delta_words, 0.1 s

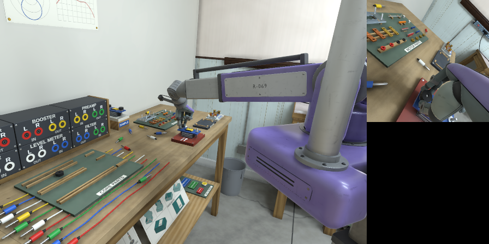R 11 400 1131, -1 100 0, 41 1 91, 17, tips 15 32 121, 25 63 123, 6 65 122, -8 29 64, -17 31 57. Base. Camera 466, 2 32 95, 100 -5 0

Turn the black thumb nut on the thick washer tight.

R right 1 away 1 cw 31 tipright 1 close 14t503515494i498491498m500493497r500500499l500500501 B500500500
